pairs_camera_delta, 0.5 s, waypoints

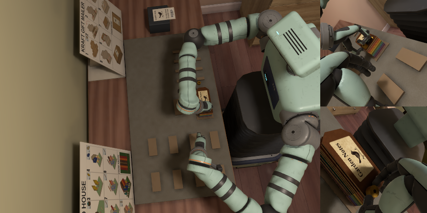R 188 21 1243, -5 38 92, 97 -21 14, 11, tips 15 23 91, 15 56 92, 5 37 62. L 165 173 1140, 5 35 93, -10 93 -35, 71, tips 13 2 104, 18 -81 105, 3 -81 105. Base. Camera 1248, -5 -35 -93

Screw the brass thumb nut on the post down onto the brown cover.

R: position x=+1 y=+1 z=-1 rotation rx=+0.6 ry=+2.8 rz=+7.2 grip=-4 thumb thumb_x=+0 thumb_y=+1 thumb_z=+0 index index_x=+0 index_y=-6 index_z=+0 middle middle_x=+0 middle_y=+0 middle_z=+0 | L: position x=+0 y=+0 z=+0 grip=+1 thumb thumb_x=+0 thumb_y=+0 thumb_z=+0 index index_x=+0 index_y=+0 index_z=+0 middle middle_x=+0 middle_y=+0 middle_z=+0 | base forward=+0 left=+0 turn_left=+0.0
